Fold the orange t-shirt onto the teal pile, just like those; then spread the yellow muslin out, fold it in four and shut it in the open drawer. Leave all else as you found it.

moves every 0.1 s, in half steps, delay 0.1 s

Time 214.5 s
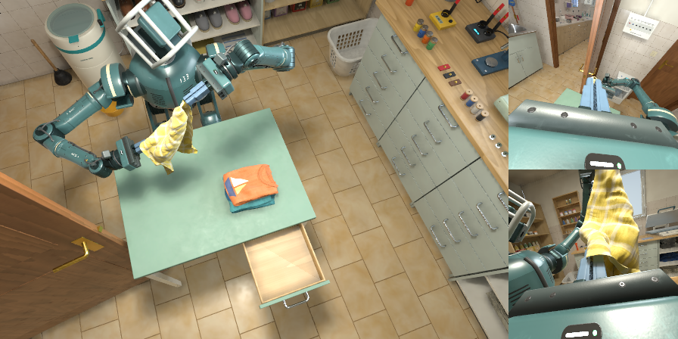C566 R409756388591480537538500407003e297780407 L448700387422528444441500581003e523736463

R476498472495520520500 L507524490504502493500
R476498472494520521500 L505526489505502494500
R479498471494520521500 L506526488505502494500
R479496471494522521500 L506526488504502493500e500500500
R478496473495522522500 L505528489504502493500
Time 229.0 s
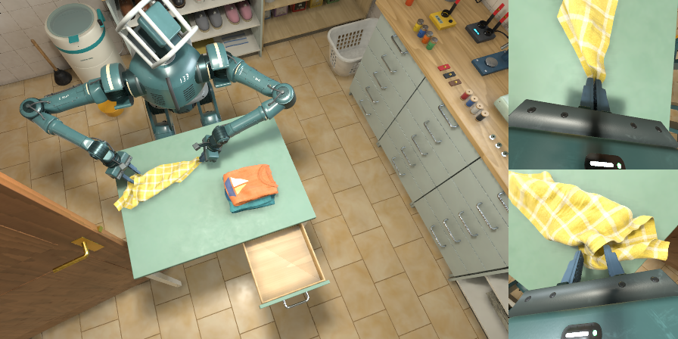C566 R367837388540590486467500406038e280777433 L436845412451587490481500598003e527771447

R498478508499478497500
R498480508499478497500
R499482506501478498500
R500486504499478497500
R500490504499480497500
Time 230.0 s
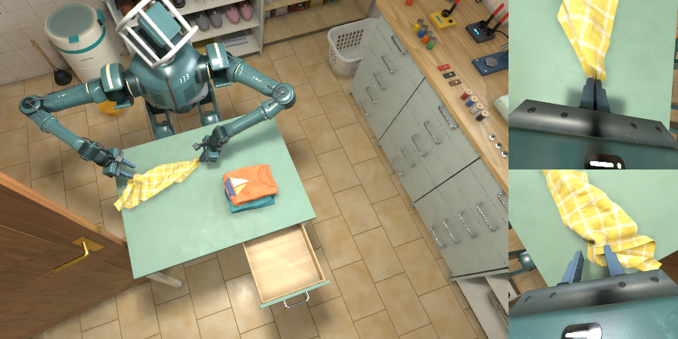C566 R366830390547588501502500400038e280776434 L436845412451587490481500598003e527771447

hold
hold
R503504495500504500505
R504506488501508503510
R504508484501510503500
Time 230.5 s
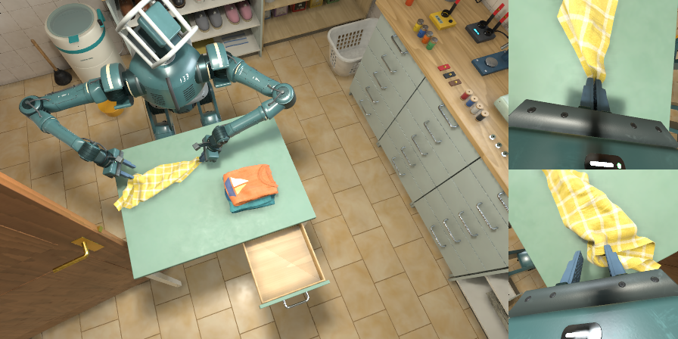C566 R367831389546589500499500400048e280776433 L436845412451587490481500598003e527771447

R505510482499512502504
R505510482499514502500
R505510482501514503503
R505508485501512503500
R505506487499510502500
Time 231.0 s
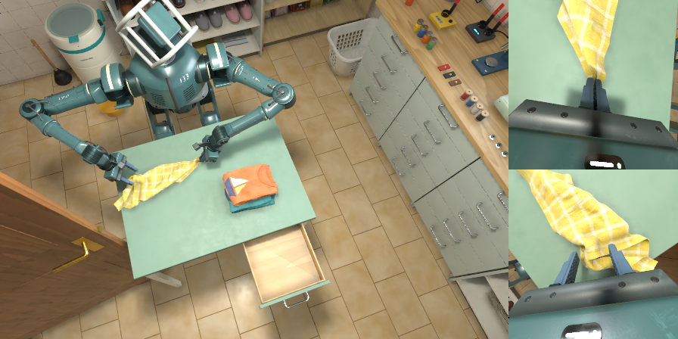C566 R368833384544590495487500401055e282776429 L436845412451587490481500598003e527771447

R502504492
R499502497500502500500
hold
hold
R499500506501500503500
R497500510501500507497
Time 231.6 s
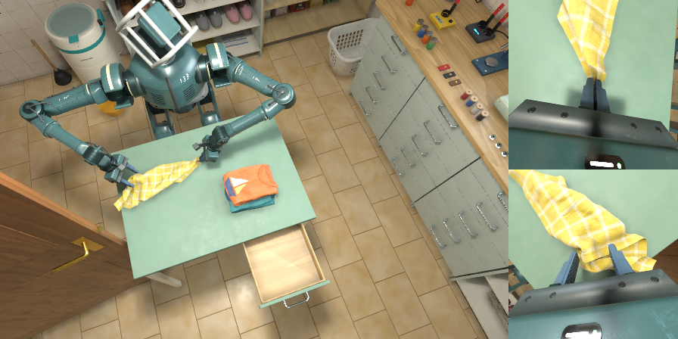C566 R368834383543590493485500401055e282776428 L436845412451587490481500598003e527771447

R498500513500500509500
R497502514502500510500
R497502514502500510500
R496504512501500512496e506490488 Le499500502
R499506506502500510500
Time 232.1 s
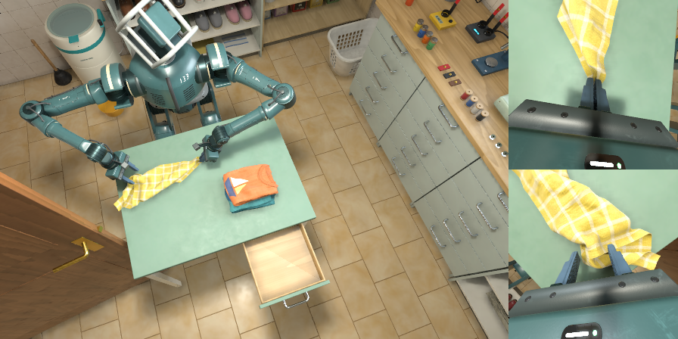C566 R367834387535593494485500401049e283775427 L436845412451587490481500598003e527771447

R501508503503500508500
R499518502
R499524502
R500526500
R500524500500500500497
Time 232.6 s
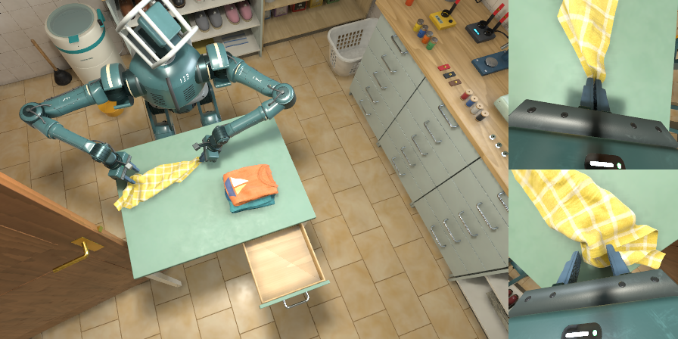C566 R367839388531595495485500401048e284774424 L436845412451587490481500598003e527771447

R501514498500500500497
hold
R500500500
R500500500500500500493
hold
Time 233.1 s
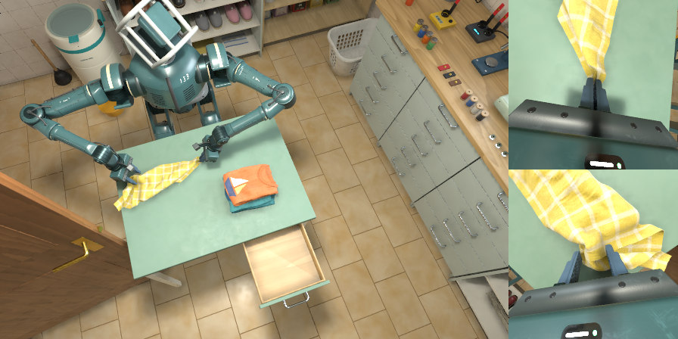C566 R367841388531595496485500401041e284775424 L436845412451587490481500598003e527771447

R500500500500500500492
R501500503
R501500503500500500490
R499500502500500500490
hold
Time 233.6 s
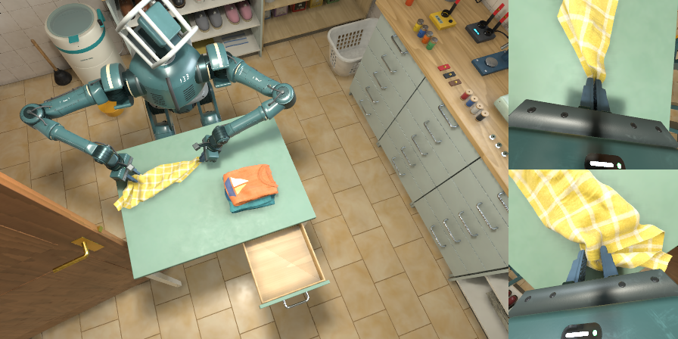C566 R367841388531595496485500401020e284775424 L436845412451587490481500598003e527771447

hold
R500500500500500500490
R502500501500500500490
hold
hold
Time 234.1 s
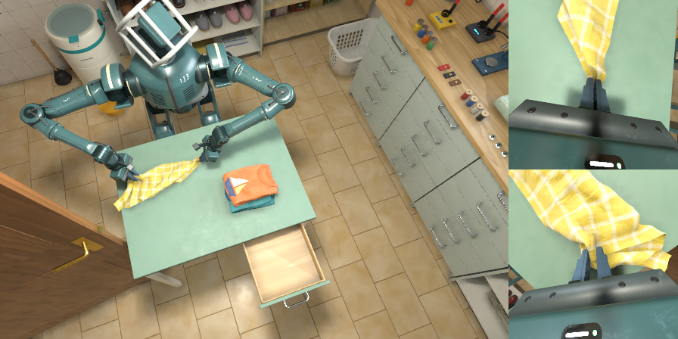C566 R367841388531595496485500401013e284775424 L436845412451587490481500598003e527771447

R500500500500500500494
R499500502500500500494
R499500502500500500494
R499500502500500500494
R500500500500500500494
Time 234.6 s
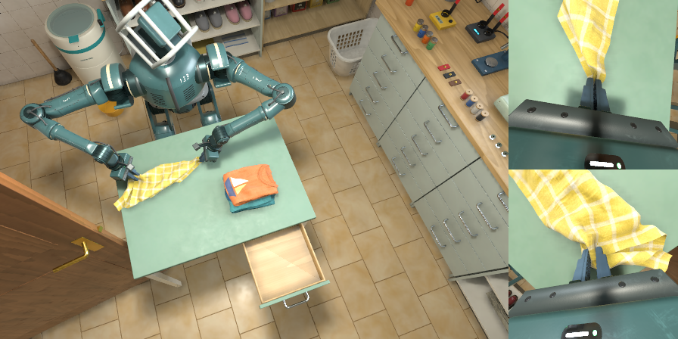C566 R367841389531595496485500401011e284775424 L436845412451587490481500598003e527771447

hold
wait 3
R502490501 L500490500
R502480501 L500480500
R502474501 L500472500e504482506
R502472501 L500468500e500478504
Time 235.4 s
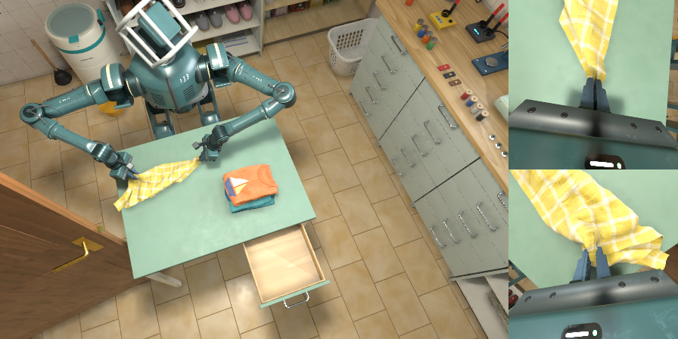C566 R368838389531595496485500401011e284774424 L436841412451587490481500598003e527769448

R502468501499498497500 L500462500
R504464502500496496500 L500460500500498500500
R504462502499492493500 L499460502
R502460501498490490500 L500456500501496498500
R502460501499490488500 L500454500
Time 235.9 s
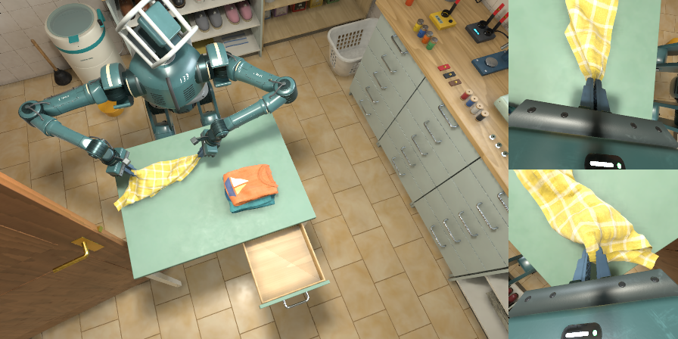C566 R368828389536593496490500401011e283774427 L436830412452587489479500598003e528763450

R502460501502490487500 L500454500501498498500
R503460499501488489500 L500456500501498498500
R503462499499488488500 L500456500501496498500
R503462499499490488500 L499458502e498476508
R503464499499492488500 L499460502500498500500e497474510
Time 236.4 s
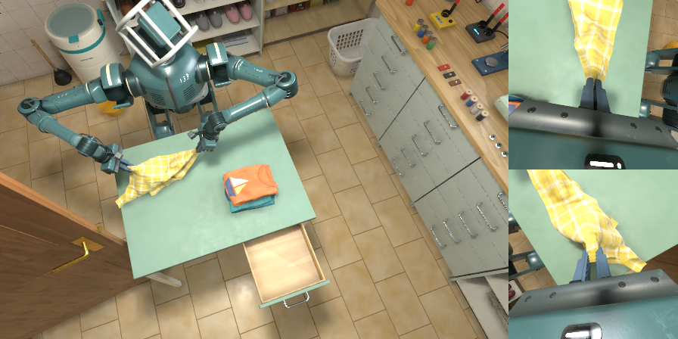C566 R369817389546589501500501400011e281774430 L436818412454588489476500597003e528757452

R503466499500492491500 L500464500500498500500
R501470498499492493500 L501466498501498498500
R501474498499492493500 L500470500501498498500
R500478500501494494500 L500476500
L498486499500498500500
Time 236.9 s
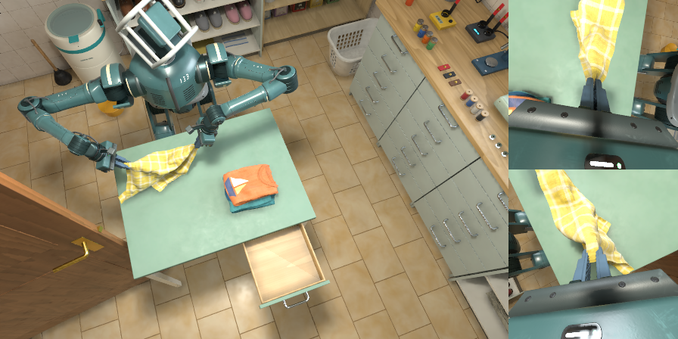C566 R369809389552585504507500400011e281774431 L436810412455588488474500597003e527753454

hold
R500500500
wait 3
R500488500499498497500 L500490500
R501478498 L501478498
R501470498501498498500 L501468498
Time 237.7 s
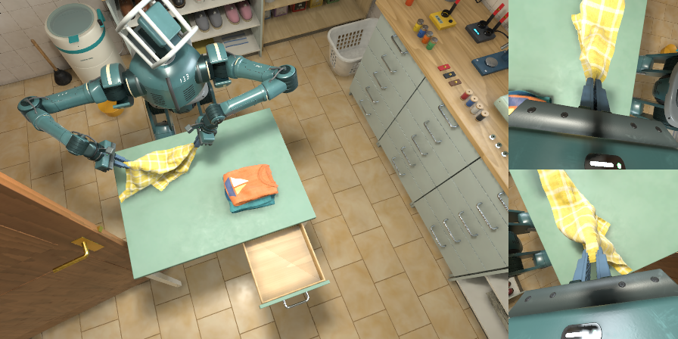C566 R369807388554584504508500400011e281773431 L436807412455588488474500596003e527752454

R501466498501496498500 L501466498499498502500
R501462498500496496500 L503462499
R500460500500496496500 L500458500
R498456499500496496500 L501456498500498500500
R499454497502496496500 L501454498
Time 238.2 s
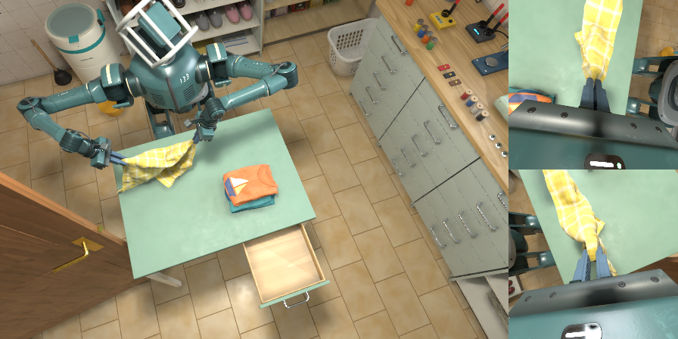C566 R369797388556583506511500401011e282772429 L436797411454588487473500596003e527749456

R501452498502496496500 L501452498499498502500e497480510
R501450498500496496500 L501450498e495480509
R501448498501496494500 L501450498e495482506
R501448498501494494500e507480490 L501448498500498500500e493482505
R499446497500494496500 L501446498e493480505
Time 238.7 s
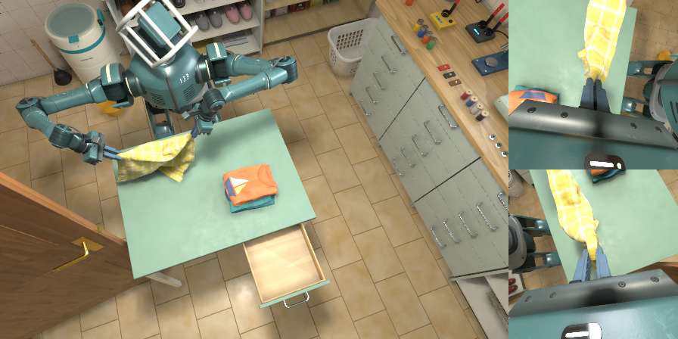C566 R369784387559580509515501401011e283768426 L436784411454588486471500596003e525744458

R499448497500496496500 L501448498499498502500
R501450498503496495500 L501448498
R501450498502496496500 L501452498
R499452497500496496500 L501452498500498500500
R499452497500496496500 L501452498
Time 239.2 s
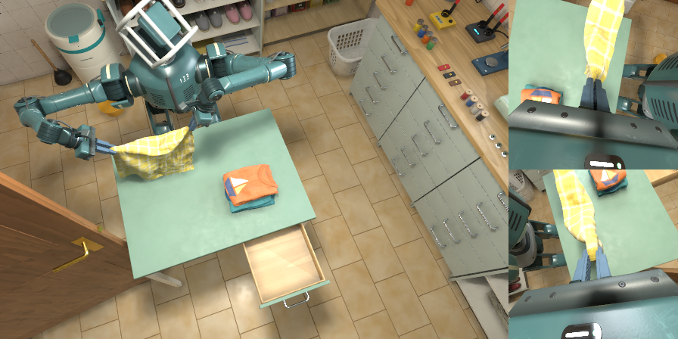C566 R369770387562578513519501402011e286763423 L437770410453587485470500595003e523739459

R499456497500496496500 L499454497499498502500
R501456498500496496500 L501458498
R501462498502496496500 L501462498500498500500
R501466498502496496500 L501466498e491482504
R501470498 L501470498
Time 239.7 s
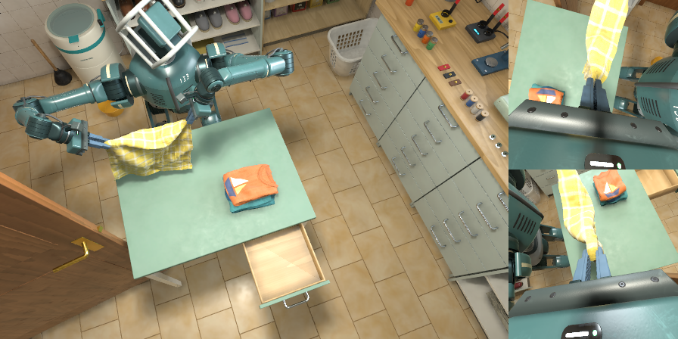C566 R369759386564575516523501403011e289759420 L437758410453587484468500595003e521735459

R500474500499498497500 L500474500499498502500
R500484500 L500484500
hold
hold
hold
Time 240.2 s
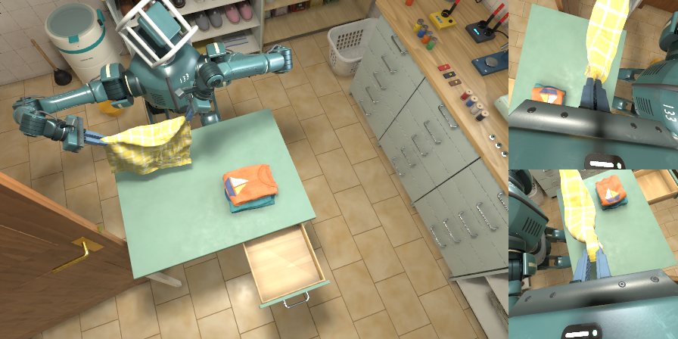C566 R369754386565574516524500403011e290758419 L437754409453587483467500594003e520734459

hold
hold
hold
hold
hold
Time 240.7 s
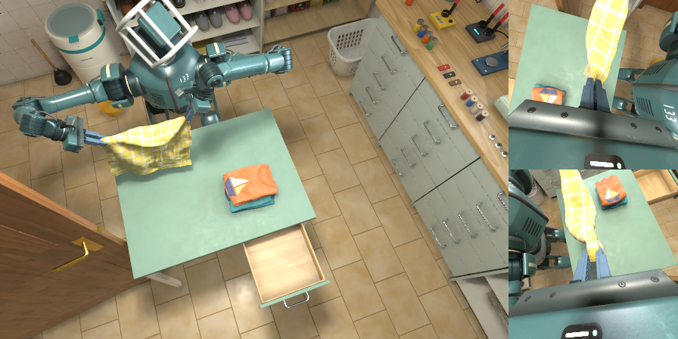C566 R369754386565574516524500403011e290758419 L437754409453587483467500594003e520734459

hold
hold
hold
hold
hold
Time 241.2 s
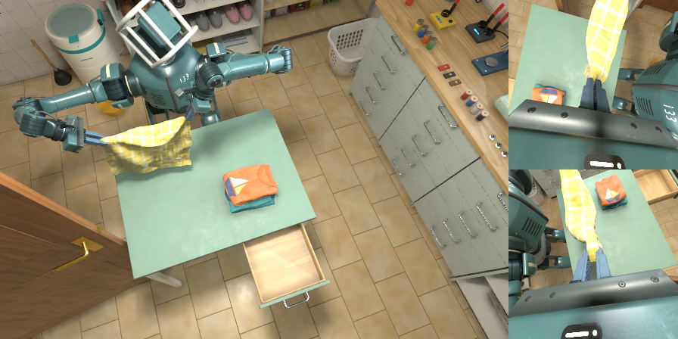C566 R369754386565574516524500403011e290758419 L437754409453587483467500594003e520734459

hold
hold
hold
hold
hold
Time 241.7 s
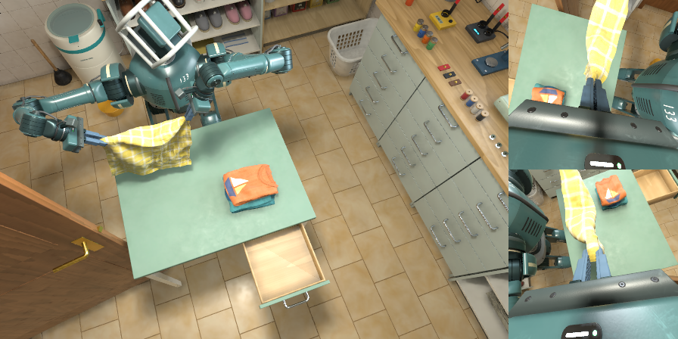C566 R369754386565574516524500403011e290758419 L437754409453587483467500594003e520734459

hold
hold
hold
hold
hold
R494504517500498500500 L494500517500502500500
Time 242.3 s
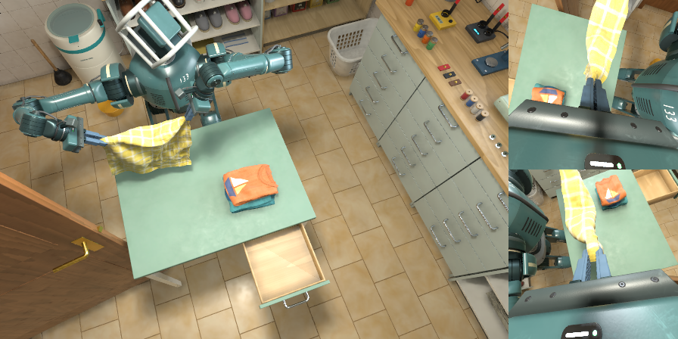C566 R369754386565574516524500403011e290758419 L437754409453587483467500594003e520734459

R487510534 L489502535501502503500
R485512544500498500500 L486500545498502504500
R485514544 L486500545498502504500
R485516542500498500500 L487502543500502504500
R486516540500496500500 L485504542500504504500
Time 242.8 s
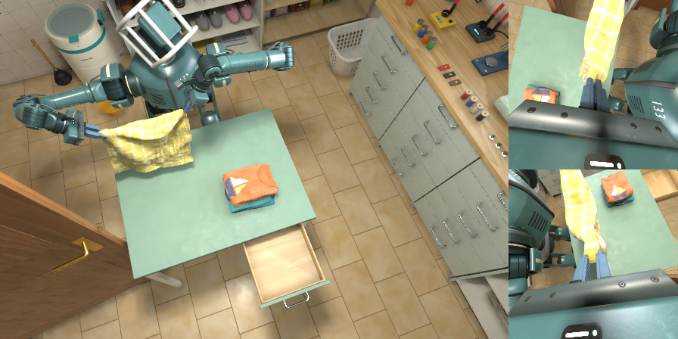C566 R366757396565574517526500403011e285763425 L434754420450585484469500595003e523735463

R486518540 L486504540498504504500e507498522
R485520537502496501500 L487504538498502504500
R486522536 L488506537500502504500
R488524532500496500500 L490506533500504504500
R490526529 L492506529499504506500
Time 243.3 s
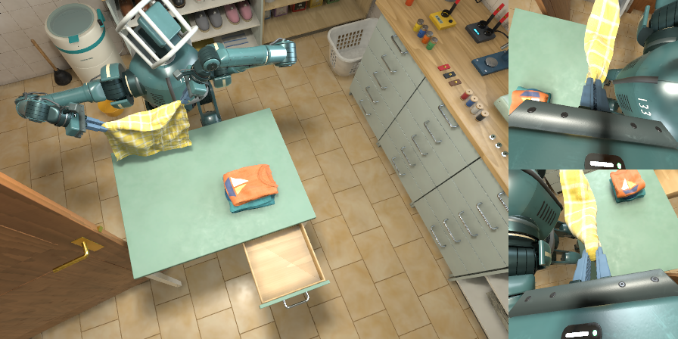C566 R362763406564574519529500404011e281769432 L430756430446583484471500596003e525735468

R492526525500496500500 L494508526499504506500
R494528521500496500500 L495510522499504506500
R495530515500496500500 L495512515499504506500
R495532509 L497512510
R498532504501498503500 L500514504499502502500
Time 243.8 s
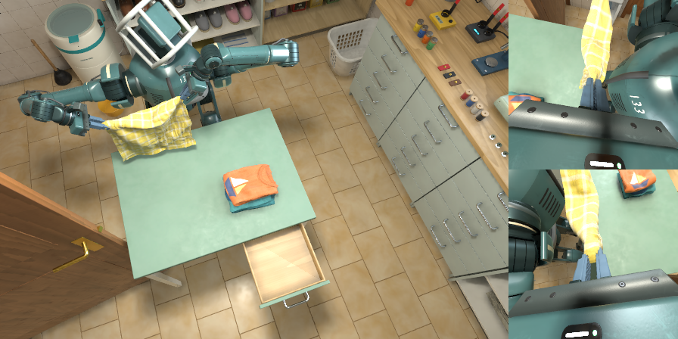C566 R360771411564574521532500405011e278774439 L429758435442580485474500597003e528738470

R500536496500498504500 L504522493
R505540485498502508500 L507530481502500496500
R510542471496504507500 L511538470502498492500
R514544464496502507500 L514544464502496492500
R513544462497502510500 L515550458501496494500e500508487
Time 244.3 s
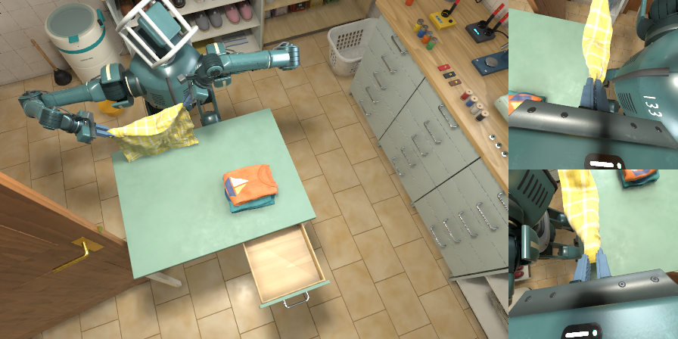C566 R362782406559578520531500405011e278774438 L431767430445582485473500596003e528741468

R513542462497504510500 L515550456501496494500e498508486
R512542463496504507500 L516548459502496492500e497508483
R511540465496504507500 L515544461502496492500
R513538466497502510500 L514544460502496492500
R513536466497502510500 L514542460504496493500
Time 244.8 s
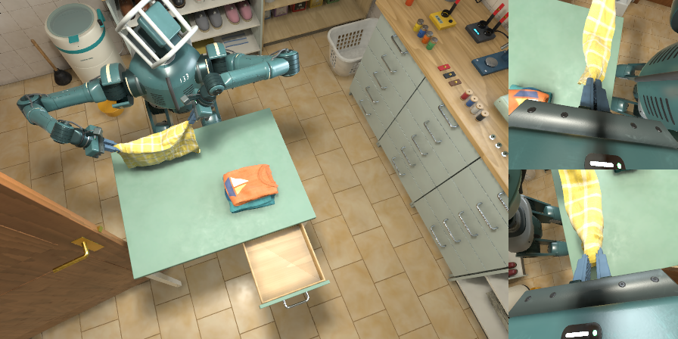C566 R366793397553583516529501404011e281772432 L435780419451586485470500595003e528743463

R511538465497504510500 L515544458504496493500
R511538465495504509500 L516544459503496490500
R512536463495502509500e515484474 L515544456503496490500
R512534463497502510500 L515544456502496492500
R512534463497502510500 L515544456502496492500
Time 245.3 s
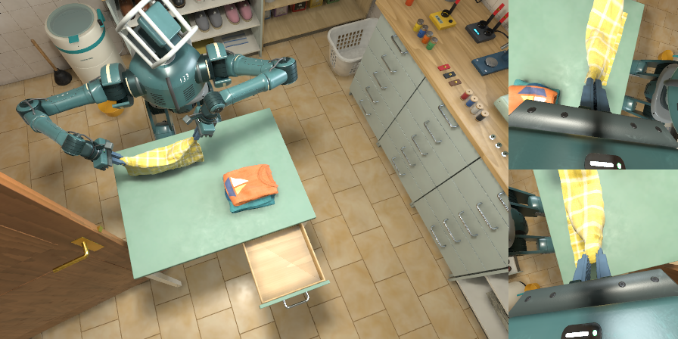C566 R369803387546588513527500404011e284769424 L439792407458590486467499594003e525746456

R513536466498502508500 L515542456502496492500e488502478
R511534465496504507500 L515542458502496492500
R511534465495504509500 L515544458502496492500
R513534466495502509500 L516544459500496491500
R513534466494502508500 L517544457498496490500
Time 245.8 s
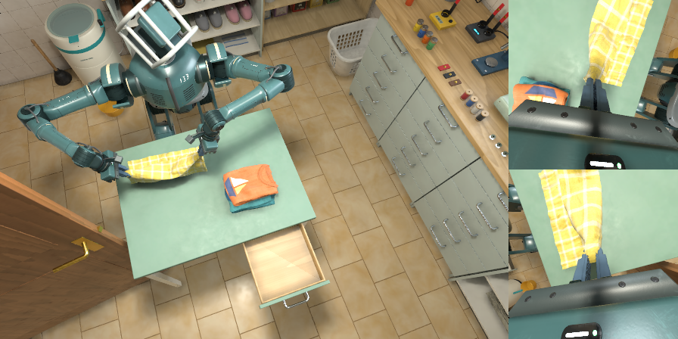C566 R372813378539592509525500403011e290767416 L443804396466593486464500593003e522748449

R511532465494504508500 L515542458498496490500
R510532467495504506500 L515542458498496490500
R512532468495502506500 L515542458496498489500
R512532468494502508500 L514542460496498491500
R511530470494502508500 L514540460497496492500
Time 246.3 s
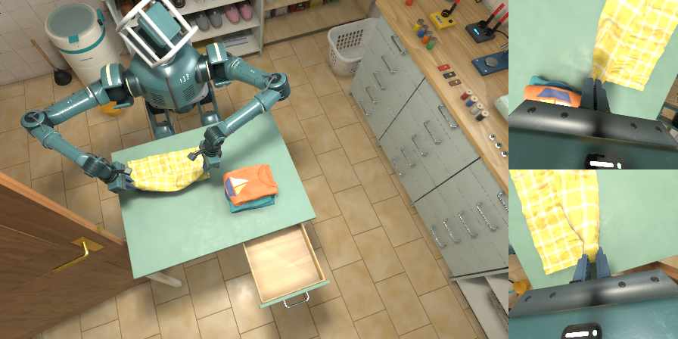C566 R375822369532595504522496403011e295767409 L447816384475595484462506592003e518752442

R511528470492502507500 L514540460498496490500
R510530467492504507500 L514540460498498490500
R509528469495504506500e522496480 L513536462497498492500
R511528470495502506500e524494479 L515536463497498492500
R511526470495502506500 L515534463497498492500e478506478
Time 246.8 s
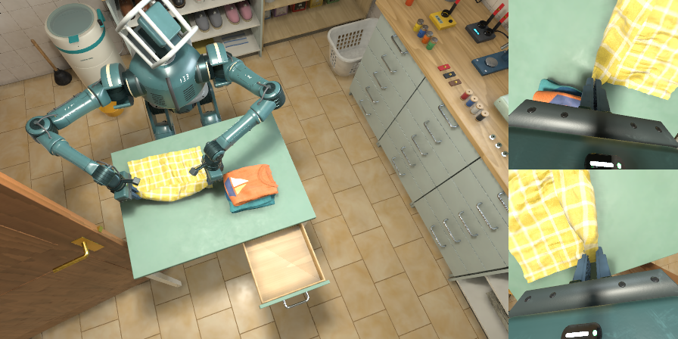C566 R378830360526597498520492402011e302766403 L451826374483597482460510591003e513756435

R510524471495502506500 L512532463497496492500
R510524471495502506500 L512530463497496492500
R510524471496502504500 L513528466497498492500
R510522471496502504500 L512526468
R507522472494500504500 L512526468497500496500
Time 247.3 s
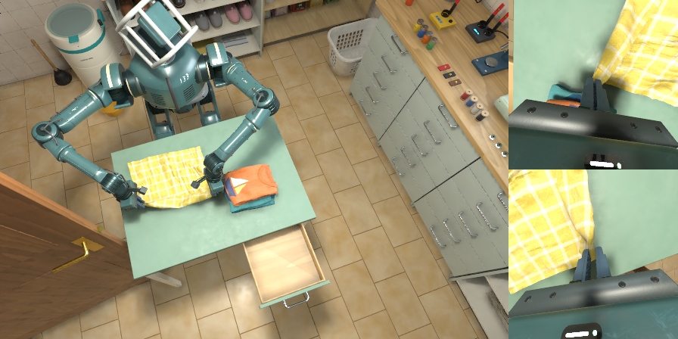C566 R381836353521598493519489402011e308767398 L454834364490597480459514590003e508759430

R509520473494500504500 L512524468497500496500
R509518473 L511522470498498495500
R508516475496500503500 L510520471498498495500
R508516475496502503500 L509520473497500496500
R509514478496502503500 L509518473497500496500
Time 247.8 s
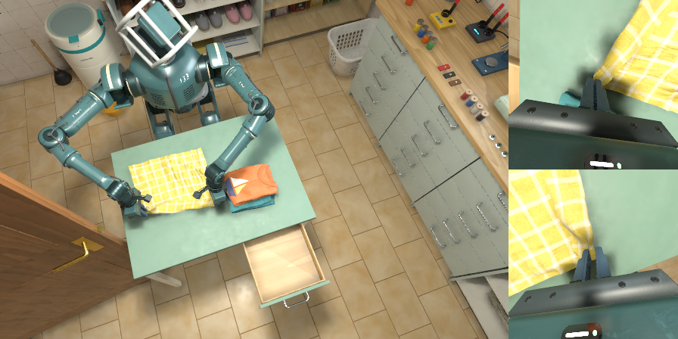C566 R383841345518598489519486403011e314769394 L457840356494597478459518590003e503763426

R508514479496500503500 L510518476497500496500
R506514479495500502500 L509516478497500496500
R505512480 L508514479497500496500
R505510485497500501500 L505512480
R505506491 L504508488499498497500
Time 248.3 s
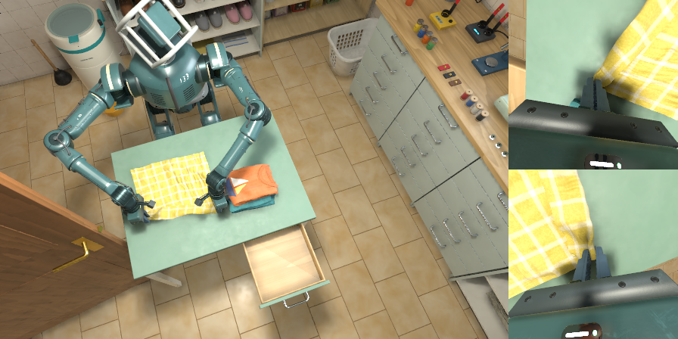C566 R385845340516598486519483403011e318771391 L459845350497597476460520589003e500767423

R502502496499500502500
L500498500
hold
hold
L500500500
R501500498500500500513 L502500496500500500516
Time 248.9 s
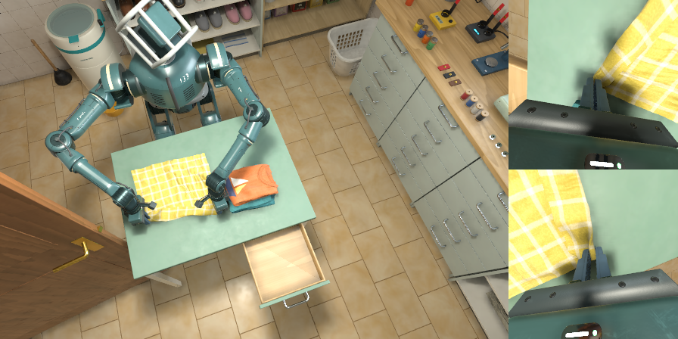C566 R385845340516598486519483403011e319771391 L459845350498597476460521589003e499767423

R504498493 L503498490
R505494489500500500520 L505494487500500500529
R504492488 L505492487
R502488492 L503490490500500500512
R500484496 L500484496
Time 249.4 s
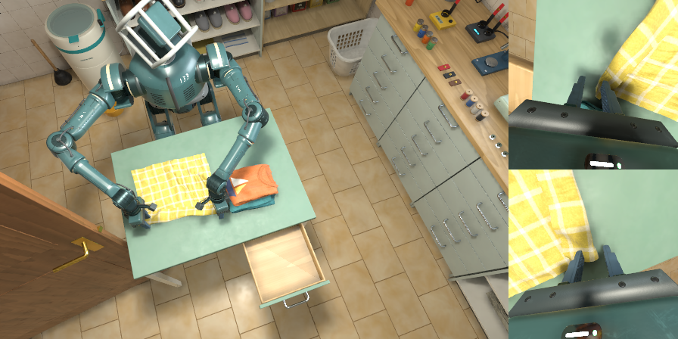C566 R386843337516598486519483403037e320770390 L460843347498597476460521589033e498768422

R500480500 L500478500
R498476504 L499474502
R498472504 L496472503500500500503
R498470504 L493470505
R499472506501500498500 L492470507501500503500
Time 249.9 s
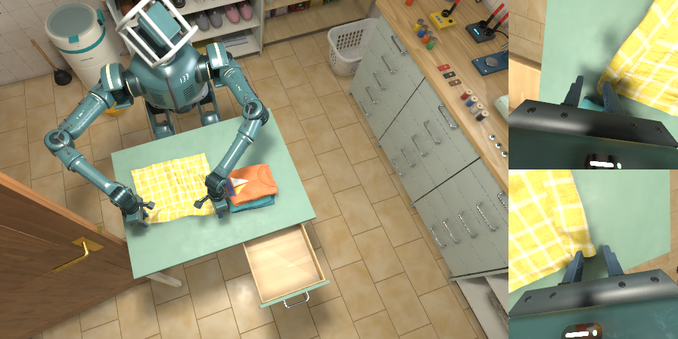C566 R386837338516598485519483403037e319768391 L459836347498597476460521589036e498764423

R500472509504500497500 L492470507500496504500
R503470513504500496500 L490472511499494506500
R504472515504498496500 L487472513499494506500
R504474518504498496500 L487474513501496507500
R505476516 L486478515501496507500
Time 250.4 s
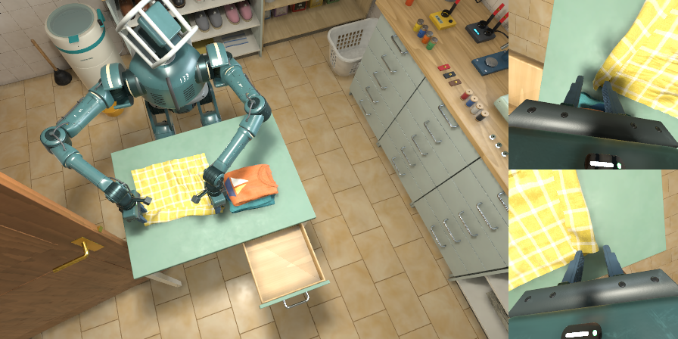C566 R386829341519598489519485403037e316765393 L456829350493597476455519587036e501760425

R505480516502500496500 L486482515499496506500
R505484516502500496500e496488504 L487482513500496504500
R504490511 L489488508501498503500
R503496504 Le497492501
hold
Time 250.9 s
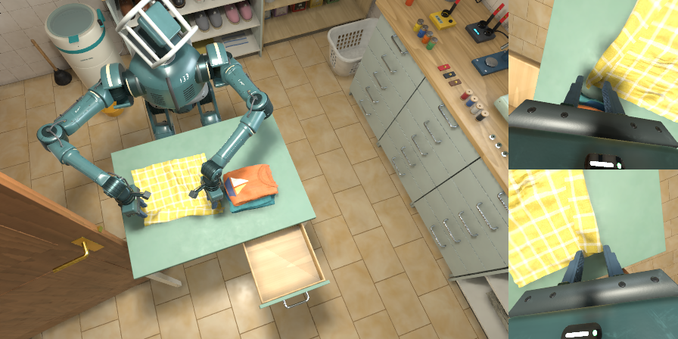C566 R388825345521597490519486403037e315763394 L454825353491597476452517586036e502758427

hold
hold
R497506510 L489504512
R494512521497500501497 L479510523499500497497
R492518529496500504500 L472514528
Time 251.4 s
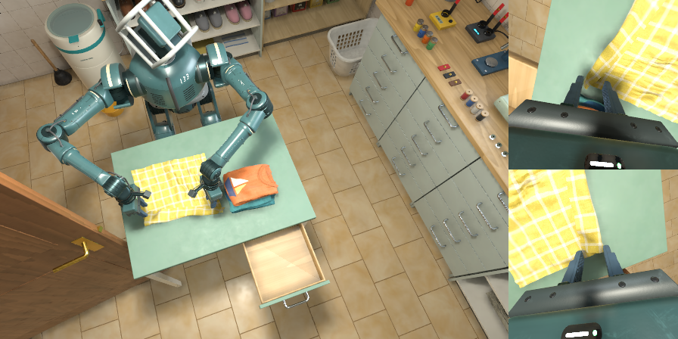C566 R387827347521597489519485403034e314764395 L451826355491597475452518586036e502757427

R492520529494498504500 L469518531500500496500
R493524528493498505500 L467522530500502496500
R493528528493500505500 L466524528498502495500
R495530522493500505500 L469528520498500495500
R495534515495498506497 L472532515498500495497
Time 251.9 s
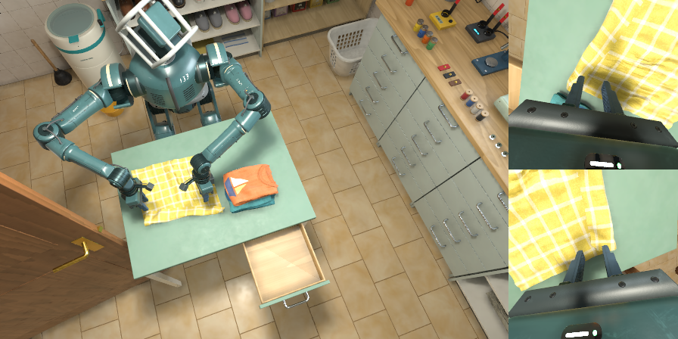C566 R385833354516597483521480404034e310765397 L443832363496597474454521586033e499756425

R498534508496498504500 L476534508500502496500
R500534504496500503500 L481536502500502496500
R500534500 L486536497
R500532496 L488534492
R501528494 L493534492
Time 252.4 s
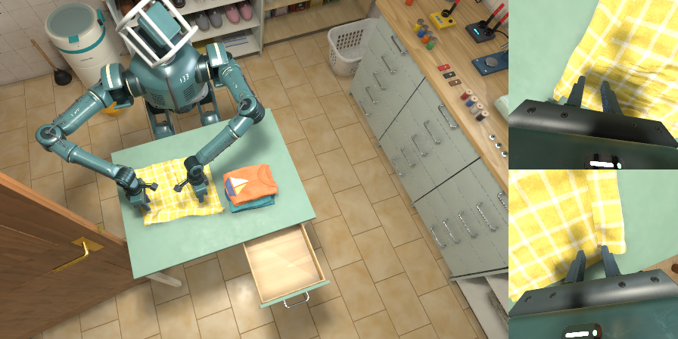C566 R385842355514597481522478405031e311768396 L438841363498597474455522587030e493760421

R503524495 L496530491
R505514489e510498494 L501518489
R505506485 L505506487
R505500480 L507500486
R506500479498500499500 L508500484
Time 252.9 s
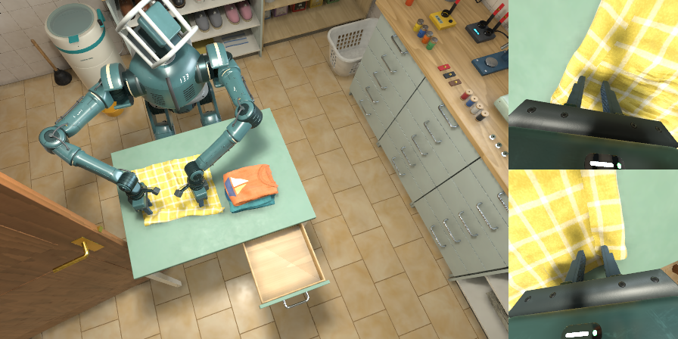C566 R386846352514597481522478405031e314769394 L438846360498597474455522587030e492763420

R508500475 L510500480498500499500
R509500473 L510500480
R510500471 L511500479
R510500471498500499500 L511500479
R509500469 L510500476498500499500
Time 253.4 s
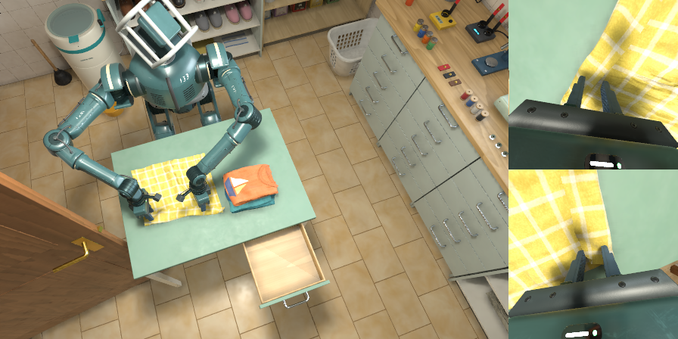C566 R388846344515597480522477405031e318770391 L441846354498596473455523586030e491765419

R509498469 L511500474e489504495
R510500467 L513500475e489504495
R511500465497500501500 L514500473
R511500465 L514500473497500501500
R511498465498500499500 L514500473
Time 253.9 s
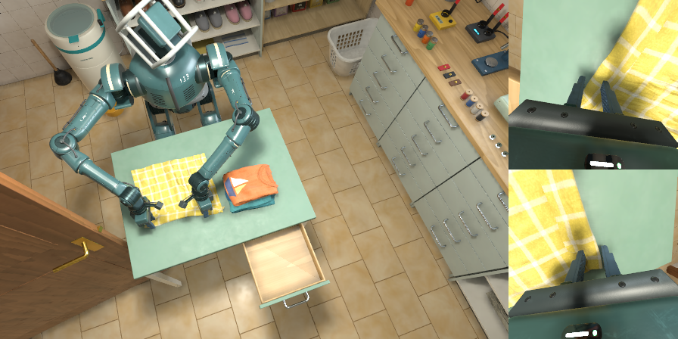C566 R391846335515597478522476406031e324771389 L444846347499596472455524586030e489767418

R510500467498500499500 L513500475498500499500
R512500468 L511500474
R510500467498500499500 L511500474498500499500
R510500467 L513500475
R510500467 L512500477
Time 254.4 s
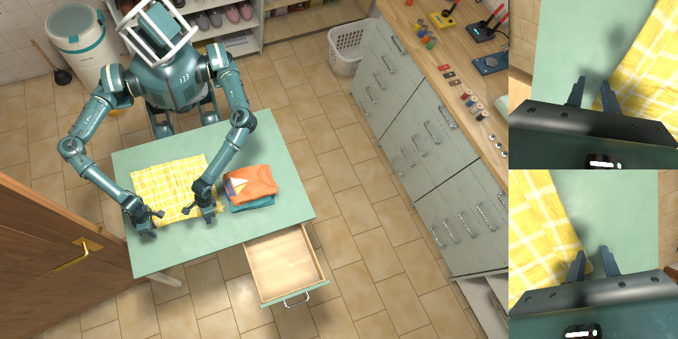C566 R394846326515596477522474406031e331773386 L448846340499596471456526586030e487770417

R511500470498500499500 L512500477498500499500
R510500471 L511500479
R507500472 L510498480
R508500475 L510500480
R506500479 L509500482498500499500
